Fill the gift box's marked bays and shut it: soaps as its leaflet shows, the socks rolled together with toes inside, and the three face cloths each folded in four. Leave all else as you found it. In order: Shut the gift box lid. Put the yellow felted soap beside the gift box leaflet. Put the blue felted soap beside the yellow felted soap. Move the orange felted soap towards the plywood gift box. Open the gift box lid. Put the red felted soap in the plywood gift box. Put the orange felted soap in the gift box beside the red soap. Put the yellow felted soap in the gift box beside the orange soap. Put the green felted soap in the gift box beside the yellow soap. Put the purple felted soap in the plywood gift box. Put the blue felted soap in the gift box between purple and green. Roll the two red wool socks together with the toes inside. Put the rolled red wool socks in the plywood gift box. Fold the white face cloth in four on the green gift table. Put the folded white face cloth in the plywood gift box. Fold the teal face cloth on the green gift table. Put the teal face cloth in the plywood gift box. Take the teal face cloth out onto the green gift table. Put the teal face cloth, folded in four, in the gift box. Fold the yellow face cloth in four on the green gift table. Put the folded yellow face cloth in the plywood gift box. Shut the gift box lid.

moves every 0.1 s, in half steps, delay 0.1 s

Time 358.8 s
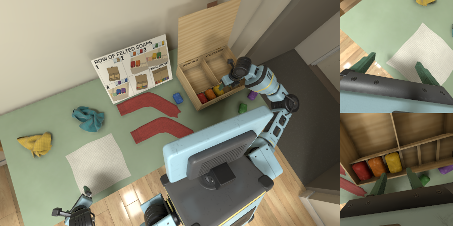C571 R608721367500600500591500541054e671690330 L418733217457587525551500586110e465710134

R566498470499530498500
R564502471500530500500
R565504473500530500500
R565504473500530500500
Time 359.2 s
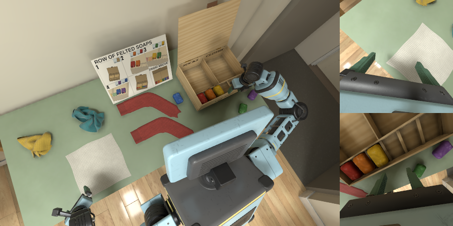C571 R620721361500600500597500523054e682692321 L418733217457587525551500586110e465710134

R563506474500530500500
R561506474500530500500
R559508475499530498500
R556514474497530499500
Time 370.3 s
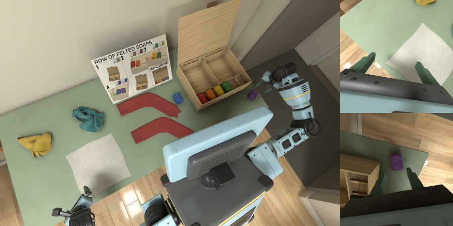C571 R671732372500600500580500440054e695695302 L418732217457586526551500586110e465711134

R503508501500502500500
R500500500
hold
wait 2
R500516500500500500512
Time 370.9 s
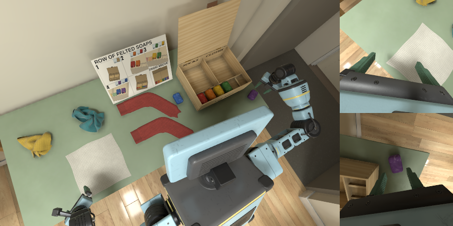C571 R671734373500600500579500439054e696695301 L418733217457587525551500586110e465710134

R499534498
R499548498
R499556498
R499560498
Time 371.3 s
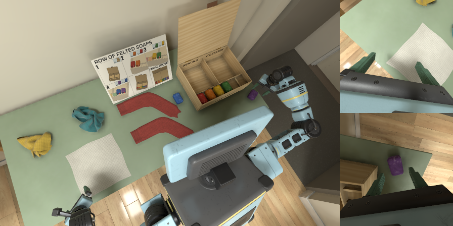C571 R671739372500600500579500439066e696695300 L418733217457587525551500586110e465710134

R499558498
R499546498
R499532498
R499516498
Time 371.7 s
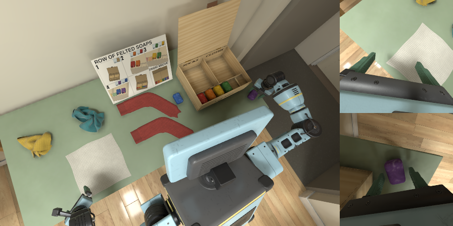C571 R671753372500600499579500439066e696696300 L418733217457587525551500586110e465710134

hold
hold
hold
R500498500500500500497
hold
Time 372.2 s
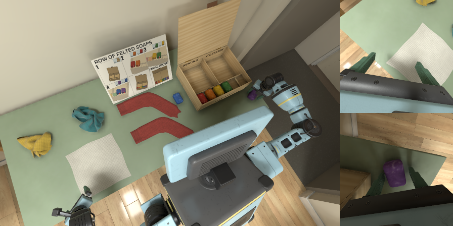C571 R671755372500600500579500439066e696695300 L418733217457587525551500586110e465710134

R500500500500500500497
hold
R500500500500500500497
hold
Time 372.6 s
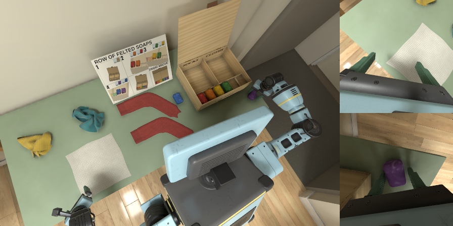C571 R671755372500600500579500439060e696695300 L418733217457587525551500586110e465710134

R500500500500500500497
hold
R500500500500500500497
hold
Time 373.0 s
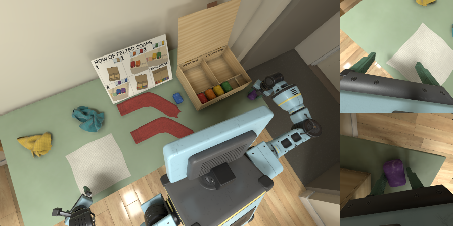C571 R671754372500600500579500439054e696695300 L418733217457587525551500586110e465710134

R500500500500500500497
hold
R500500500500500500497
hold
hold
